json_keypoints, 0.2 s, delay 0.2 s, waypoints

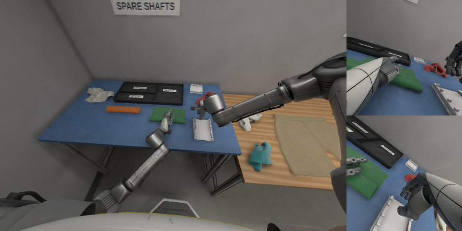R 634 -121 83, 1 0 -100, 100 0 1, 26, tips 15 30 134, 25 72 135, 7 72 135, -12 72 132. L 620 19 11, 43 -71 -56, -90 -38 -21, 39, tips 31 -105 101, 29 -155 105, 5 -165 110, -20 -155 107. Base. Head 5 48. Camera 133 6 629, 66 6 -75, 9 -100 0
{"right": {"points": [633.2, -121.4, 203.4, 611.0, -121.2, 83.2, 657.4, -121.3, 83.6], "thumb": [15.1, 29.6, 134.1], "index": [24.5, 72.1, 134.9], "middle": [6.6, 72.2, 135.2], "ring": [-11.6, 72.0, 131.6]}, "left": {"points": [568.4, 104.3, 77.8, 593.2, 7.7, 4.8, 646.5, 30.1, 17.3], "thumb": [30.5, -104.8, 100.7], "index": [28.7, -154.6, 104.9], "middle": [5.0, -165.5, 109.8], "ring": [-19.5, -155.2, 106.5]}, "base": [0.0, 0.0, 0.000], "head": [0.087, 0.838]}

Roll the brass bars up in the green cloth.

{"right": {"points": [635.5, -121.6, 203.4, 611.7, -121.6, 83.4, 658.7, -121.7, 83.3], "thumb": [15.4, 29.1, 134.2], "index": [24.6, 72.4, 134.8], "middle": [6.6, 72.2, 135.3], "ring": [-11.5, 72.0, 131.5]}, "left": {"points": [587.9, 104.8, 73.7, 611.1, 7.6, 0.8, 665.3, 30.2, 12.5], "thumb": [30.0, -104.1, 100.9], "index": [28.7, -154.3, 105.6], "middle": [4.6, -165.7, 110.1], "ring": [-22.6, -152.7, 108.6]}, "base": [-0.8, 0.1, -0.001]}
